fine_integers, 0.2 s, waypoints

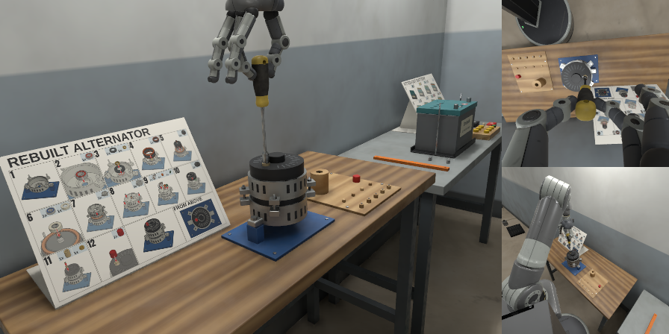R 578 -310 378, 0 0 -100, 96 27 0, 25, tips 0 -25 175, 30 94 176, 0 23 177, -30 95 177. Base. Camera 900 428 433, -34 -88 -31, -92 38 -7
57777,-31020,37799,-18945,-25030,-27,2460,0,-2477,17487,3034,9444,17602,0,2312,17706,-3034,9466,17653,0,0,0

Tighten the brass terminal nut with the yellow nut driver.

57695,-31057,37776,-24054,-20172,35,1002,0,600,16118,3034,9524,17601,0,-2459,14933,-3034,9437,17666,7,0,-4
